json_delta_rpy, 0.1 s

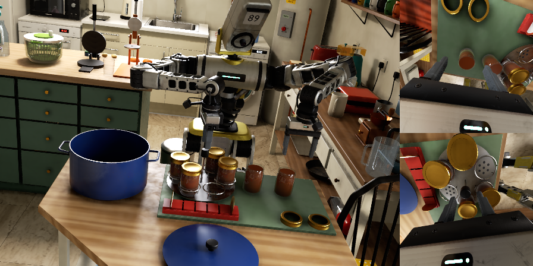R 446 -85 184, -1 0 -100, -99 -16 1, 48. L 493 232 203, 0 0 -100, 1 -100 0, 83. Base. Camera 1859 -167 817, -92 4 -39, -1 99 12

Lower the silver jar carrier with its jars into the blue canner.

{"right": {"position": {"x": 0.0, "y": 0.1, "z": -2.1}}}
